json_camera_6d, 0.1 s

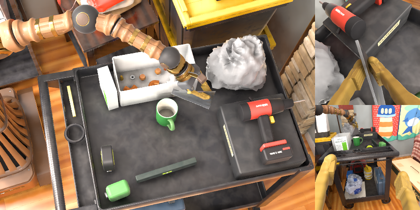R -769 177 1476, 99 -8 14, 9 99 -7, 100. L 171 -39 1627, 63 54 55, -39 84 -38, 3. Camera 2438, 4 -39 -92
{"right": {"position": [-0.769, 0.177, 1.476], "rotation": [0.137, -0.079, -0.987, 0.090, 0.994, -0.067], "gripper": 0.100}, "left": {"position": [0.171, -0.039, 1.627], "rotation": [0.668, -0.019, -0.744, -0.394, 0.838, -0.376], "gripper": 0.003}}

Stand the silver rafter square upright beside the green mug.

{"right": {"position": [-0.769, 0.177, 1.476], "rotation": [0.137, -0.079, -0.987, 0.090, 0.994, -0.067], "gripper": 0.100}, "left": {"position": [0.170, -0.022, 1.669], "rotation": [0.672, -0.027, -0.740, -0.379, 0.846, -0.376], "gripper": 0.000}}
